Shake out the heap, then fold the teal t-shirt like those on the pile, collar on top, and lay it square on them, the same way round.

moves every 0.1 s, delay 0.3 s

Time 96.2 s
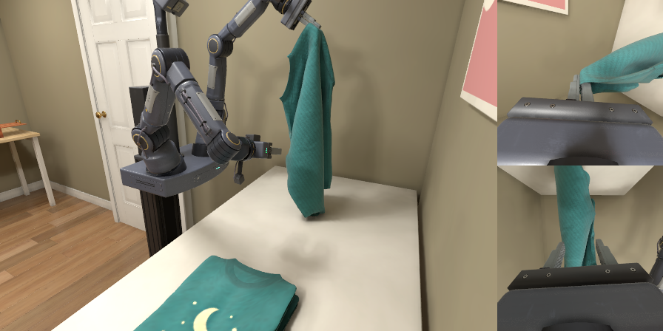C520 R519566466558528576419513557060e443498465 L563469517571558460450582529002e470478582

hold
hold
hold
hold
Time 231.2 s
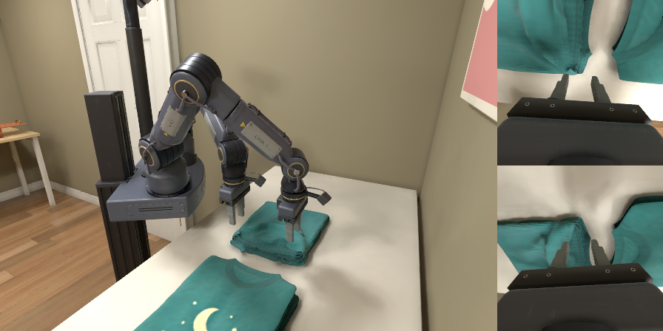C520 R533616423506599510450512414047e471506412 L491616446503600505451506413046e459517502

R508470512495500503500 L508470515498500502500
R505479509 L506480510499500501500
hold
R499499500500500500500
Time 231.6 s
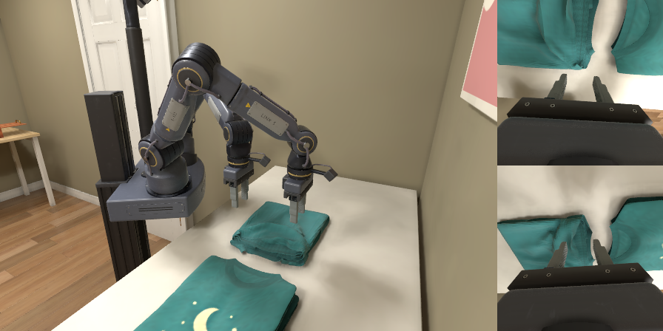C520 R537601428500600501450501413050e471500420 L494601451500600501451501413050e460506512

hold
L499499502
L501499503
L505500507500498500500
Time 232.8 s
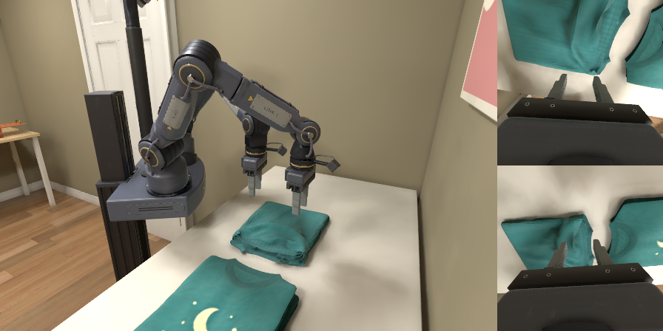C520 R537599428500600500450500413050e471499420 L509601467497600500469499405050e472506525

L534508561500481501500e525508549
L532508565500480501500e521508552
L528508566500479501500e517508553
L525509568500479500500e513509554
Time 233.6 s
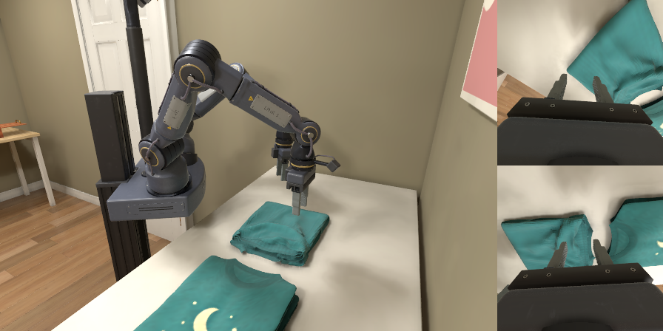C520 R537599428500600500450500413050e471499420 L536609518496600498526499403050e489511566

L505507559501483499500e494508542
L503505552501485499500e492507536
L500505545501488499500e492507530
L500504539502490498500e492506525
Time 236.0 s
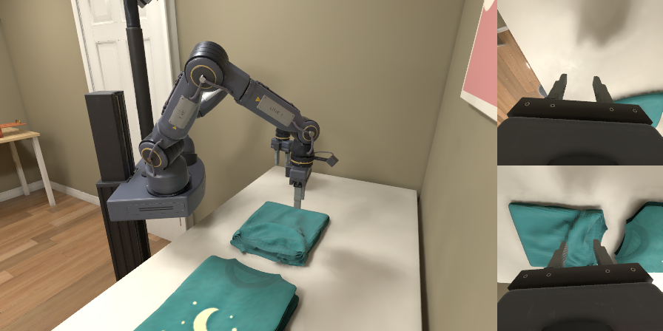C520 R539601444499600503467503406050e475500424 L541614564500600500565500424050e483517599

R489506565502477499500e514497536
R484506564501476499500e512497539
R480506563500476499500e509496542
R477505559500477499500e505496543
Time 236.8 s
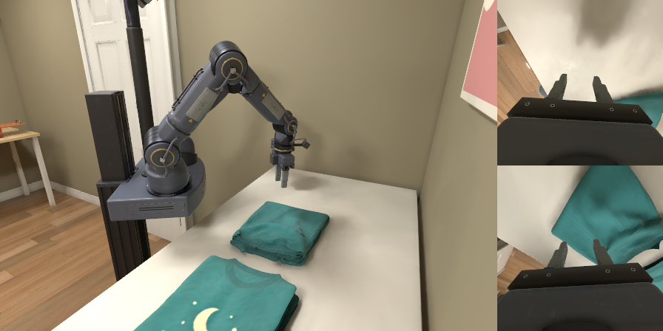C520 R529607498498600504535505406050e486496458 L541614564500600500565500424050e483517599

R479503528499485498500e493497529
R482503522498488499500e494499524
R487502515499491499500e495500518
R490501510500494499500
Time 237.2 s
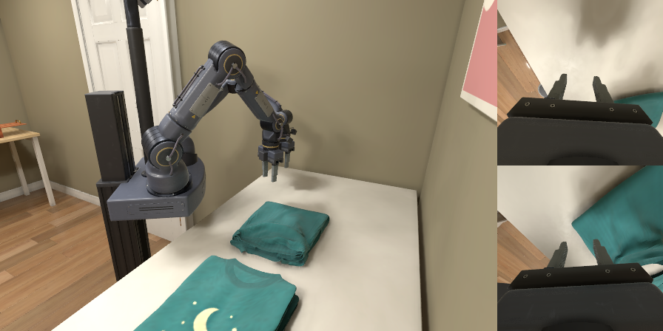C520 R521609513499600502556502417050e484495469 L541614564500600500565500424050e483517599

R494500505500497499500
R497500501
hold
hold
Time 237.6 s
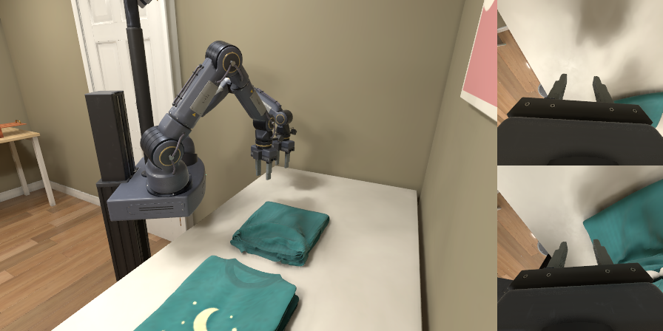C520 R516610519500600500565500424050e481494478 L541614564500600500565500424050e483517599

hold
hold
hold
R500500498
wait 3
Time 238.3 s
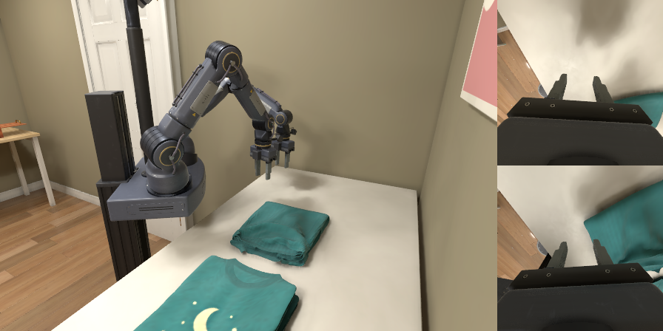C520 R516610519500600500565500424050e481494478 L541614564500600500565500424050e483517599

B500500499
B500502494
B500504486
B500506477
B500507468
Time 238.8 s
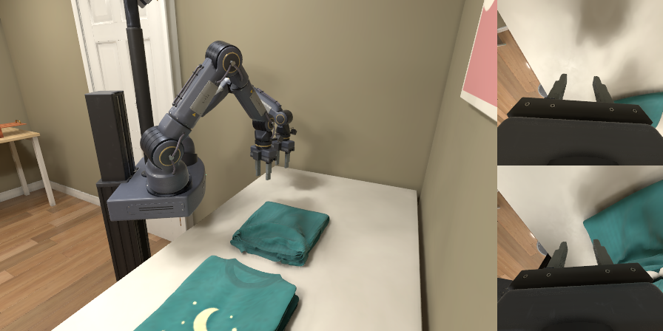C520 R516610518500600500565500424050e481494477 L541614563500600500565500424050e483517599

B500510460
B500512454
B500513446
B501514439
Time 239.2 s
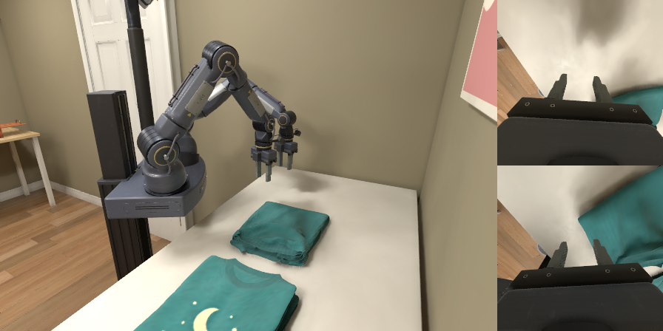C520 R516610513500600500559500419050e479494475 L545614556500600500559500420050e488517597

B501516434
B501518427
B501519423
B501520421
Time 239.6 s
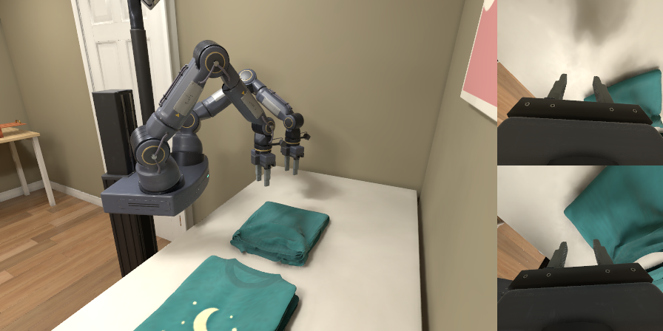C520 R514610500500600500543500410050e470494469 L550614537500600500543500410050e504517586

B501521417
B501521416
B501520416
B501520416
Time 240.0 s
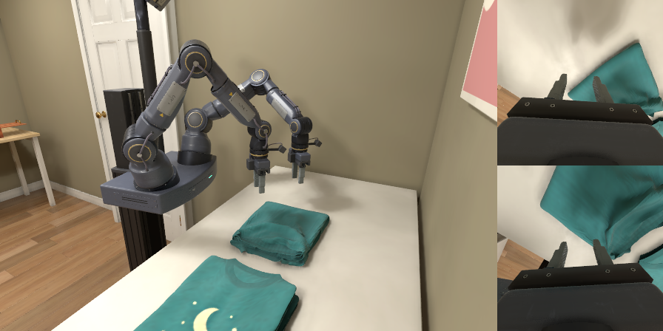C520 R509611486500600500524500403050e462494466 L553614515500600500524500403050e515517576

B501521414
B501521416
B501520421
B501519424
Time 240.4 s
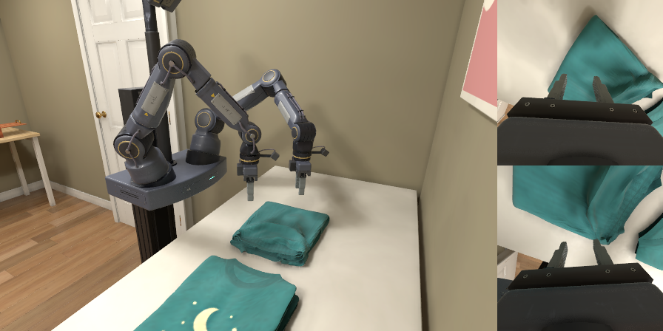C520 R500610471500600500499500400050e449494463 L549614489500600500500500400050e527517557

B501517429
B500516433
B500515438
B500514444
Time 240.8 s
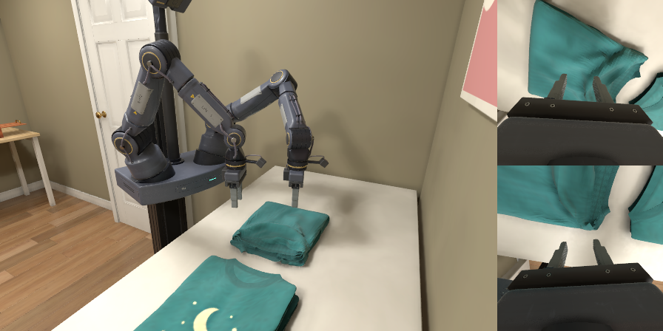C520 R489610460500600500476500403050e436494464 L540614466500600500476500403050e535517536

B501512452
B500510459
B500508466
B500506476
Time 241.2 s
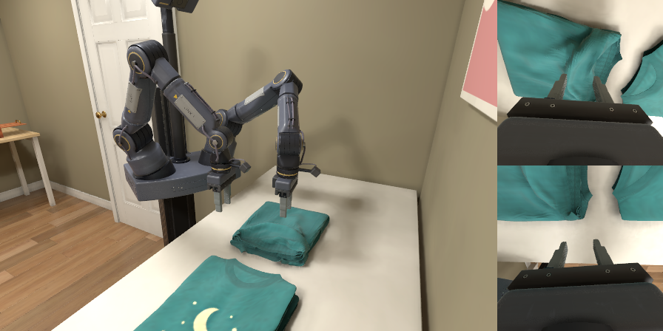C520 R478610454500600500460500409050e427494467 L530614450500600500460500408050e537517519

B500504485
B500502493
hold
hold
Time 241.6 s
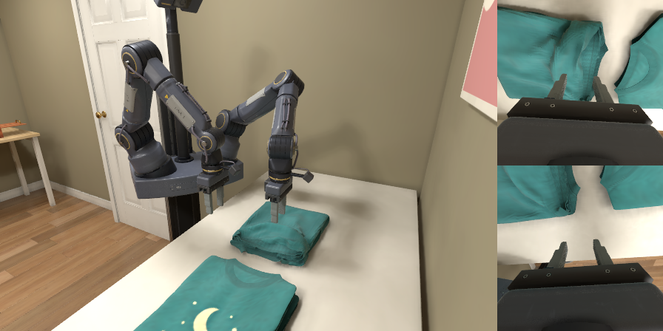C520 R472610451500600500451500413050e422494469 L523614442500600500451500413050e537517509

L501512500
L503525500500500500497
L504531501
L503528500
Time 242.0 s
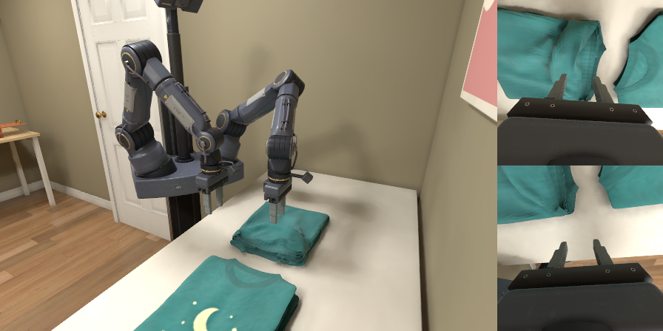C520 R472610451500600500451500413050e421494469 L523616442500600500451500413050e537518508

L503525501
L502523501
L501520500
L501517500e503513495
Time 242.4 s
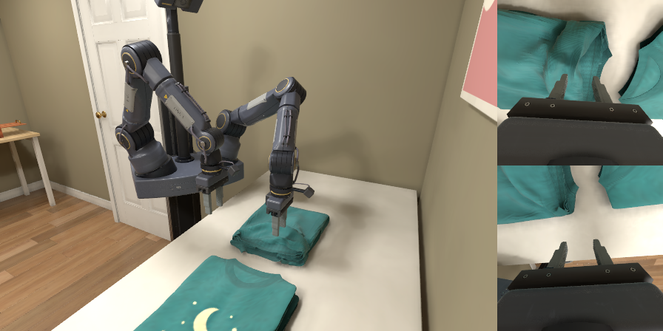C520 R472610451500600500451500413050e421494469 L525628442500600500451500413047e538524504

L500514500e503512496
L500512501e502510496
L499510501e500508496
L499508501e500506497
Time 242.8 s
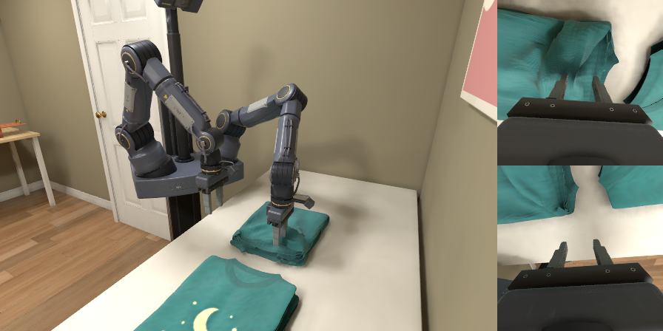C520 R472610451500600500451500413050e421494469 L526635442500600500451500413047e539528502

Le500504498
L499501500500500499497
L499500500500500499496
L499499501500500500509
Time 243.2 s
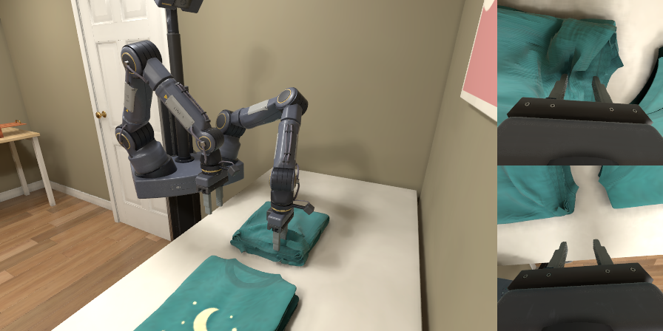C520 R472610451500600500451500413050e421494469 L526640442500600500451500413047e539531501

hold
hold
hold
hold
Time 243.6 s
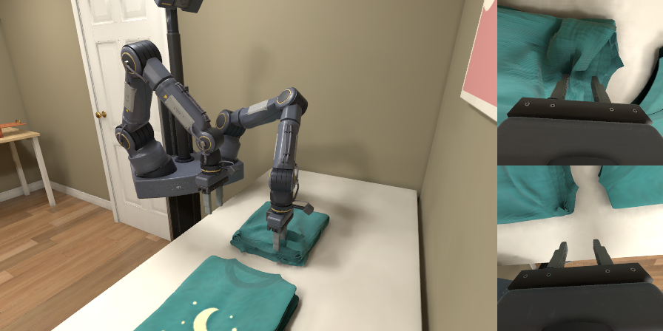C520 R472610451500600500451500413050e421494469 L526640442500600500451500413043e539531501

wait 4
L499500500499500500490
L499500500499500500490
L499499501500500500490
hold
L499499501500500500490
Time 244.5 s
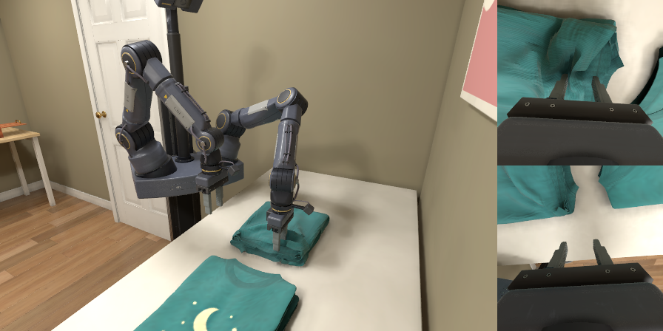C520 R472610451500600500451500413050e421494469 L526640442500600500451500413046e539531501

L499499500500500500494
hold
hold
hold
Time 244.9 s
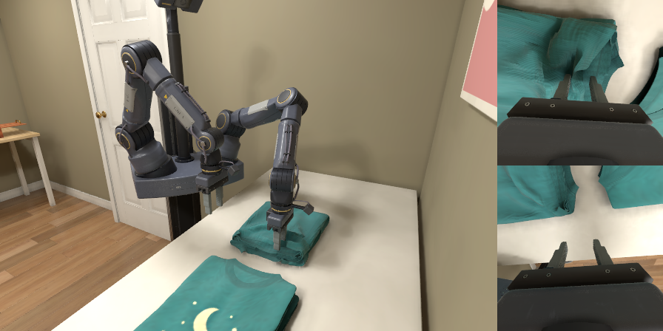C520 R472610451500600500451500413050e421494469 L526640442500600500451500413036e539531501

hold
L499499501500500499490
L499499499500500499490
L498499498500500500490
L498500498500500500490
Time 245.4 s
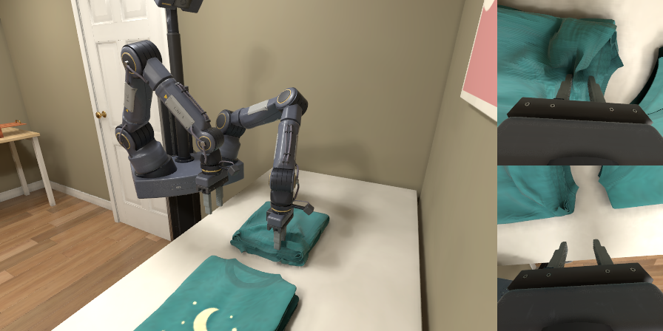C520 R472610451500600500451500413050e421494469 L526640442500600500451500413030e539531501

L498500497500500500490
L498499497500500500492
L498499498500500500495
L498499499499500500495
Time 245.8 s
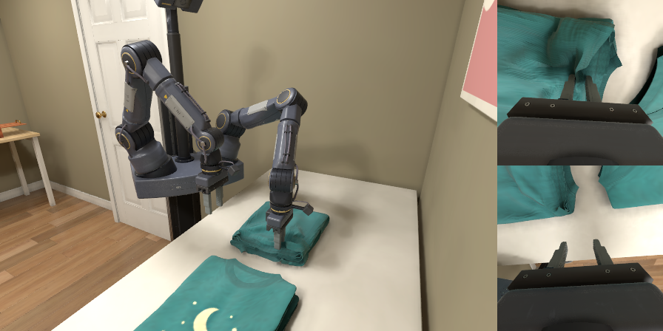C520 R472610451500600500451500413050e421494469 L525640441500600500451500413015e538532500

L498499500499500500495
hold
hold
hold
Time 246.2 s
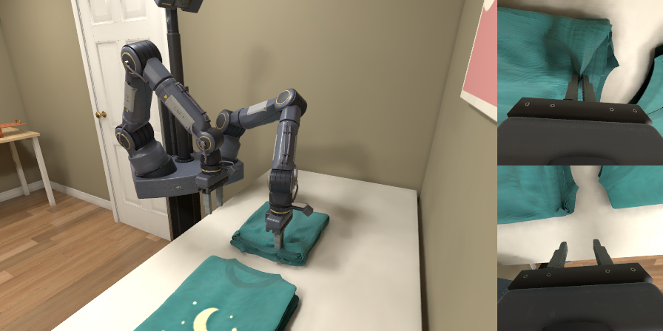C520 R472610451500600500451500413050e421494469 L525640440500600500451500413003e538532500

hold
hold
hold
hold
hold
L499499500
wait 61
L498498499
L497498497501501500500
hold
hold
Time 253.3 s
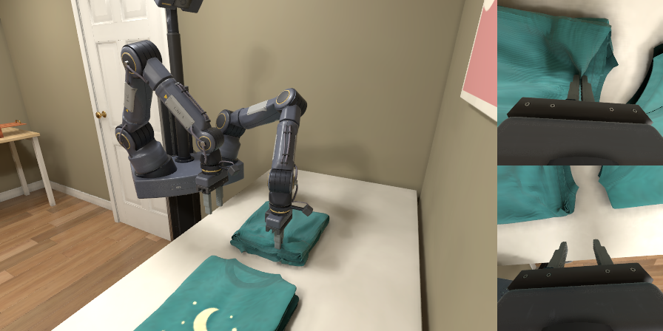C520 R472610451500600500451500413050e421494469 L524640440500600500451500413003e538532500

L499499500
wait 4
L500499501499499500518
R499499501500500500503 L499499499
L496499494
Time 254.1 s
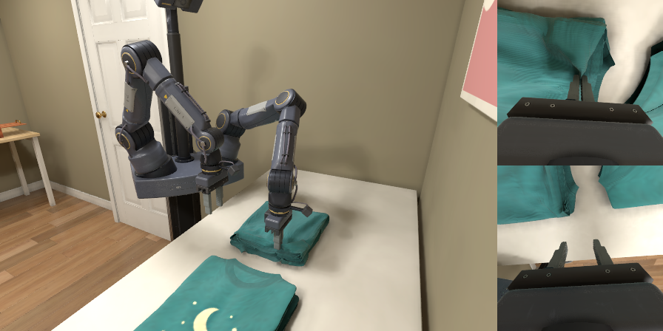C520 R472610451500600500451500413050e421494469 L524640439500600501450500413003e537533499

R499500501 L492499488
L490499484
R500500501 L490498484500500499506
R500500501 L493493489
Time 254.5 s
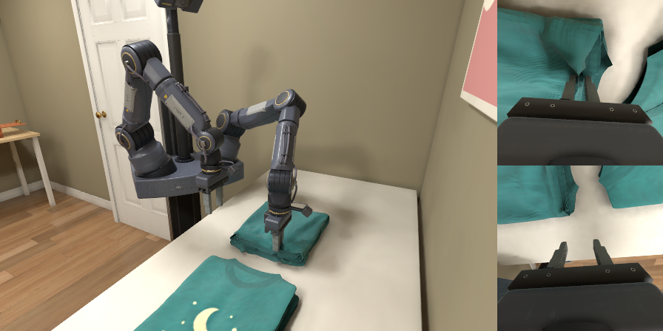C520 R472610451500600500451500413050e421494469 L523639436500600500451500413021e536533497

R500500501 L497486495500500500506
R500500501 L500478497
R500501501 L501474498500500500506e502490507
R500501501500500500503 L502475498
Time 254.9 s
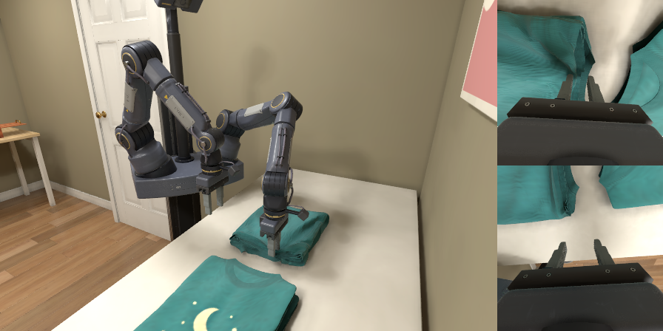C520 R472611451500600500451500413053e422494469 L520638431501600500451500413033e533534494

R500501501 L504481499500500500505
L506488498501500499500
R501501501500500500505 L510494497502500499505
R503502501501500499500 L515497495503500498500
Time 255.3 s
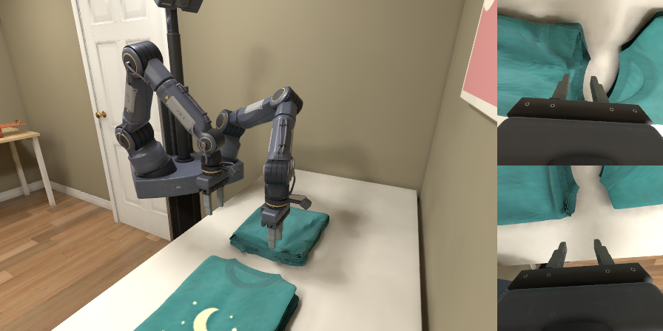C520 R472611451500600500451500413053e422495469 L521628430500600500451500413044e534530496

R505504501502500499500 L519498494503500498505
R509506500503500498500 L520498494503500498500
R513509499503500498503 L519498494503500498505
R516512498 L515498495503500498500
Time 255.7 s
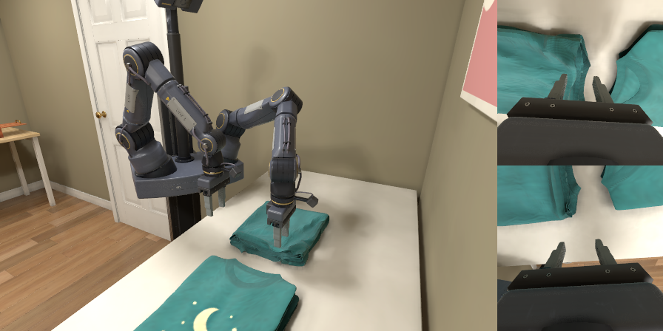C520 R473612451501600501451501413058e423495469 L526626428502600503451504413054e533531496

R518513498502500499500 L509499498503500498500
R521514497502500498500 L504499500
R523516496503500498503 L501499500
R524517496503500498500
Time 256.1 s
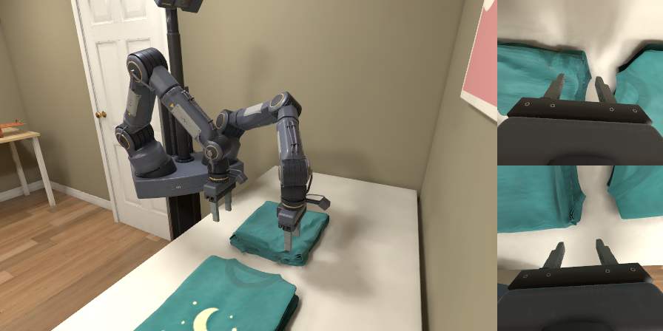C520 R479617450502600504451505413061e426500465 L533625425505600508451509413059e532535493

R523516497
R515510498501500499500
hold
hold
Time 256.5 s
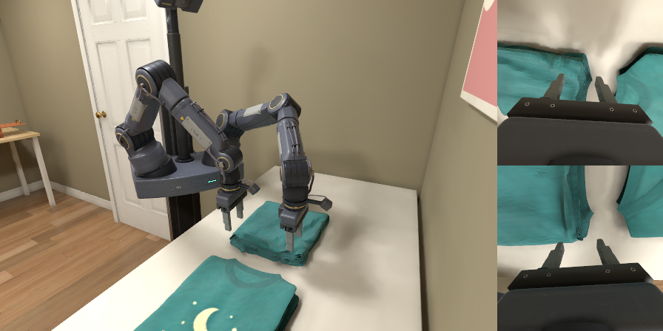C520 R489624448504600509451510413064e433508461 L534625425505599509451510413059e531535492

hold
R499511502499500500503 L500511501
R499522504 L502522502500500500503
R498526505 L503527503
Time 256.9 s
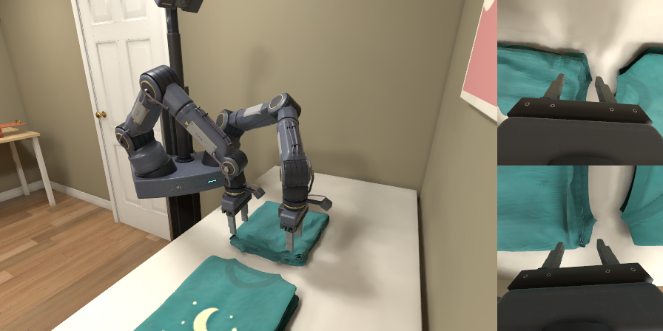C520 R492626448505599509451511413064e436512460 L534625425505599509451510413059e531535492

R498523504500500500503 L502523502
R498519503 L500519502500500500500
R499516502499500500500 L500516502
R499513501 L500513501
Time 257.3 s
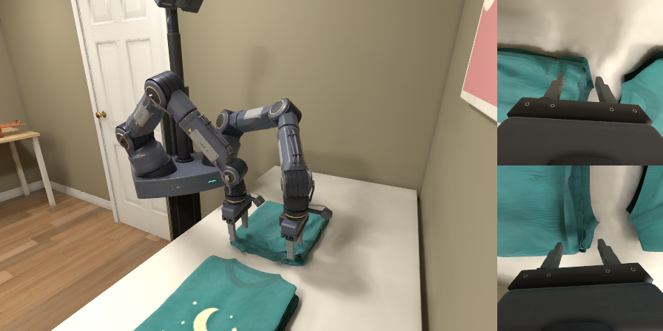C520 R492635449505600509451510413069e440517459 L535635426505599509451510413062e532541491

R500510501 L499510501
R499508500 L499508501e501511497
R499505500 L499505500
R499503500 L499503501
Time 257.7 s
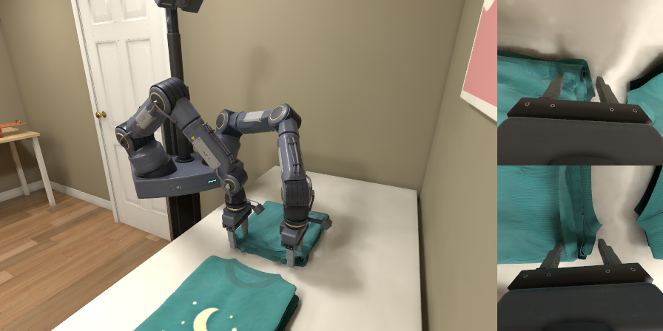C520 R492641450504600508451509413069e442520458 L536641426505599509451510413062e532544490

hold
hold
L499501500
hold
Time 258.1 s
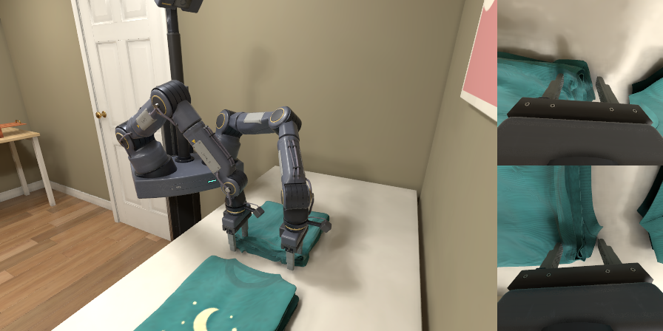C520 R492643450505600508451509413069e443522458 L536643426505599509451511413063e532546490

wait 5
R500500502500500500492 L500501502500500500493
R501500504501500499484 L501501504501500500486
R501500505 L501501505
R501500505501501499476 L501501505501500499479
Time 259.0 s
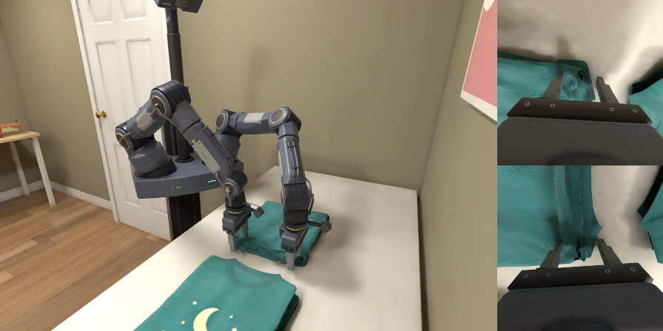C520 R492643450505600508451510413069e443522458 L536643426506599510452511413062e532547489

R502500506502500499500 L501500504501500499500
R501500504502500499490 L500501504502501499492
R501500504502500499492 L501501504502501499500
R502500505502500499490 L501501505503500499492
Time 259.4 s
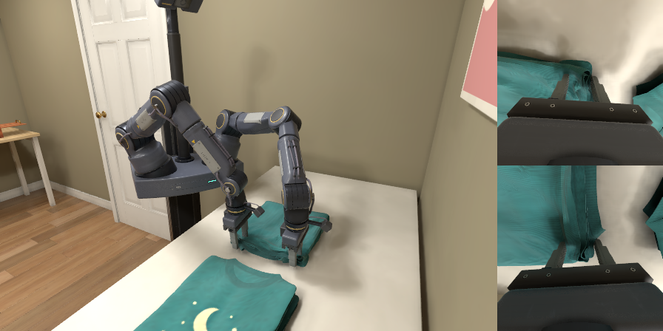C520 R493643451506599510451512414048e443522457 L537643428507599512452513413042e532546490

R502500505503500498490 L501501505503500498500
R502500505504500498500 L501501505503500498492
R501500505505500497500 L501501505505500497500
R501500505506500497490 L502501506506500497490
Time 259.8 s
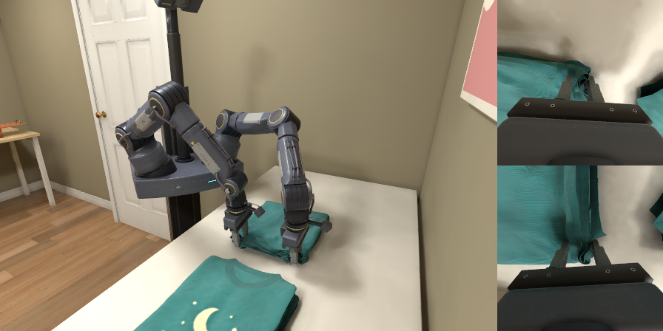C520 R494643453508599514451516414045e441523456 L537642429509598516452518414028e531547488

R501499505508500495490 L502501506508500496500
R501500504509500495490 L501502506509500496500
R500500502506500497490 L500501504506500497500
R499500501502500499493 L500501503
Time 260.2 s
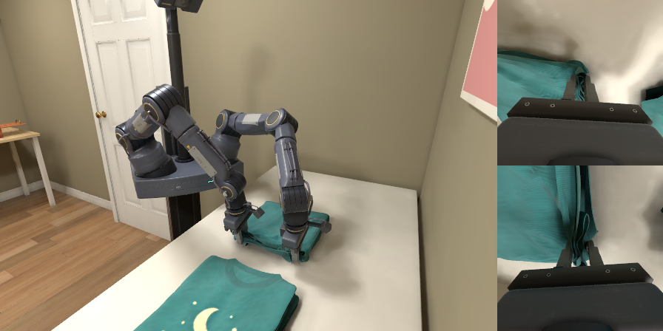C520 R495642455513596523453527416026e437526450 L538642431513596524453527416014e528548486

L500501503500500499496
R499501500499500500492 L500501502500500499490
R499501500499500500492
R499502499500500500494
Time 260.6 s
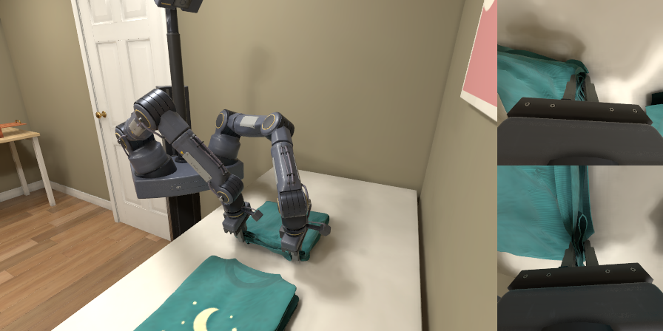C520 R495642456516594528453533418016e434528447 L539642431516595528454532418013e525550484

R499502499500500500494
R498503499499500501494 L499503502
hold
hold
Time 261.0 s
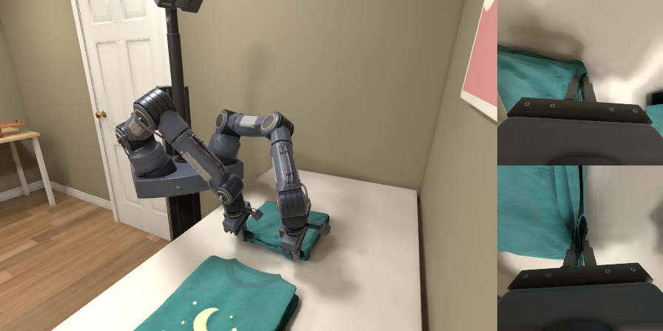C520 R496642456517594529454534418012e434528447 L539642431517594529454533418008e525550484

hold
hold
R499493501498500501500 L500493504499500502500
R500483504496500502500 L502484506497500503500
R502476506495500503500 L503477507496500503500
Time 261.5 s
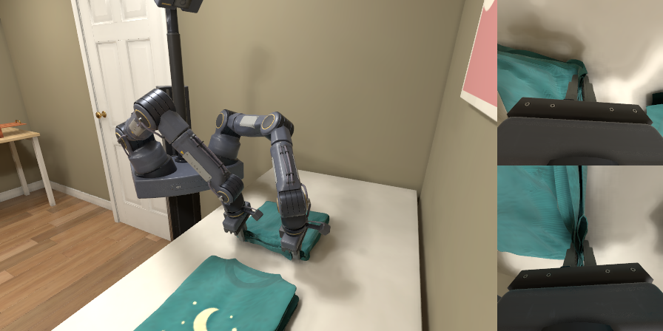C520 R496642456517594529454533418011e434528447 L539642431517594529454533418008e525550484

R502473506496500503500 L502473506496500502500
R501474505496500502500 L501473505496500502500
R500474504496500502500 L501474504496500502500e510482514
R501473503496500502500 L501473504497501502500
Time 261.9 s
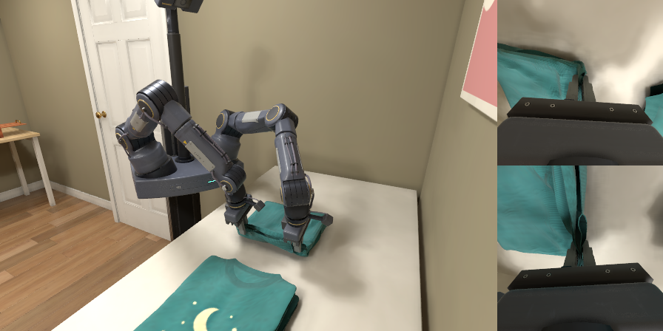C520 R497635457514596524453528416010e435522452 L540635433513596525453528416007e529544488

R501472503496500502500 L501472503497501502500
R500472502496500502500 L500472502496500502500
R500472502495500502500 L501472502495500501500
R501471502494500501500 L501470502494500501500
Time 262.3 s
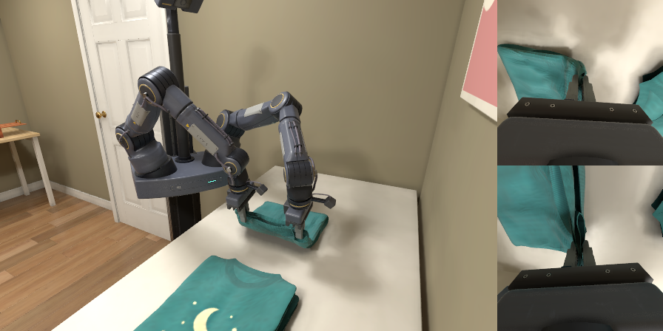C520 R497622459511598518452521415010e435511460 L541623435510598519451521415007e533532495

R501470502494500501500 L500469501494500501500
R500470501494500501500 L500470501494500501500
R500469500494500501500 L500470500494500501500e505485516
R500469500493501501500 L501469500494500501500
